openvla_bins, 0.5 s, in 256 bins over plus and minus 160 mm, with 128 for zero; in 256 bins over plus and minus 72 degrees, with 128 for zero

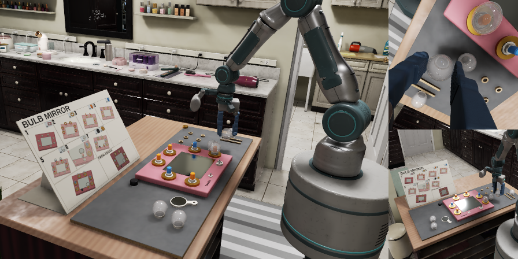R 115 13 1383, -6 93 37, -100 -7 0, 44. Base. Camera 609, 6 -93 -37

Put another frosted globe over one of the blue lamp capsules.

47 128 85 130 109 121 97 128 128 128
